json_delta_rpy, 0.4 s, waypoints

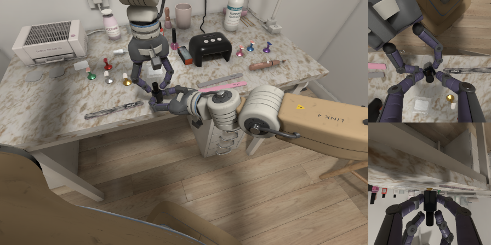R 399 275 37, 19 88 -43, -98 21 0, 19, tips 0 -17 145, 0 19 146. L 399 280 75, -1 0 -100, -76 65 1, 24, tips 0 21 146, 0 -19 147. Camera 112 36 410, 52 27 -81, 47 -88 0

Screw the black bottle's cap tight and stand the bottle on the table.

{"right": {"position": {"x": 0.2, "y": -0.4, "z": 1.1}, "rotation": {"roll": 0.6, "pitch": 0.1, "yaw": 0.4}, "grip": 0.04, "thumb": {"thumb_x": 0.0, "thumb_y": 23.4, "thumb_z": -12.2}, "index": {"index_x": 0.0, "index_y": -36.8, "index_z": -19.8}}, "left": {"position": {"x": -0.5, "y": -0.3, "z": -0.4}, "rotation": {"roll": 0.0, "pitch": 0.0, "yaw": -0.2}, "grip": 0.09, "thumb": {"thumb_x": 0.0, "thumb_y": -6.8, "thumb_z": 0.0}, "index": {"index_x": 0.0, "index_y": 7.9, "index_z": 0.1}}}
